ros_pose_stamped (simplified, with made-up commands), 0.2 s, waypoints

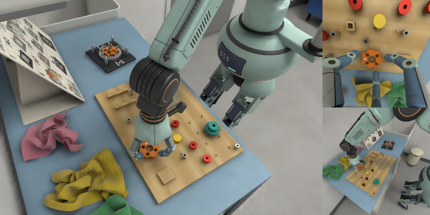R 566 212 45, 0 0 -100, 42 91 0, 62, tips 0 -52 147, 26 15 147, -29 17 147. Base. Camera 739 479 606, -38 -52 -77, -85 53 6
pose: {position: {x: 0.5655, y: 0.2115, z: 0.0449}, orientation: {x: 0.213, y: 0.977, z: 0.000, w: 0.001}}
gripper: {position: 0.0618}
thumb: {thumb_x: 0.0000, thumb_y: -0.0524, thumb_z: 0.1468}
index: {index_x: 0.0264, index_y: 0.0154, index_z: 0.1471}
middle: {middle_x: -0.0293, middle_y: 0.0167, middle_z: 0.1469}
base: {forward: 0.0000, left: 0.0000, turn_left: 0.000}

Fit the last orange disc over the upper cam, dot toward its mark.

pose: {position: {x: 0.5655, y: 0.2115, z: 0.0399}, orientation: {x: 0.213, y: 0.977, z: 0.000, w: 0.001}}
gripper: {position: 0.0616}
thumb: {thumb_x: 0.0000, thumb_y: -0.0527, thumb_z: 0.1468}
index: {index_x: 0.0264, index_y: 0.0153, index_z: 0.1471}
middle: {middle_x: -0.0291, middle_y: 0.0167, middle_z: 0.1470}
